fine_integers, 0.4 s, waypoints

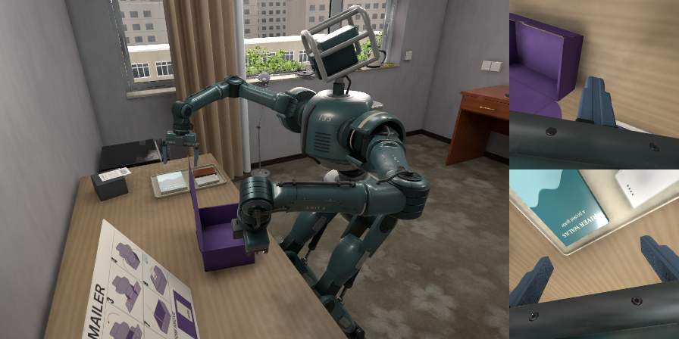R 538 -317 927, 18 7 -98, -91 40 -14, 110. L 502 312 948, -8 -41 -91, 21 88 -42, 0. Base. Camera 719 863 1437, -35 -83 -43, -91 41 -4
53805,-31721,92738,-16301,24631,-640,11000,50194,31197,94838,-3444,-30112,6669,0,0,0,0

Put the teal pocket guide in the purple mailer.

58465,-42183,91593,-21766,22324,-519,11000,50183,31187,94785,-3413,-30137,6653,0,0,4,2
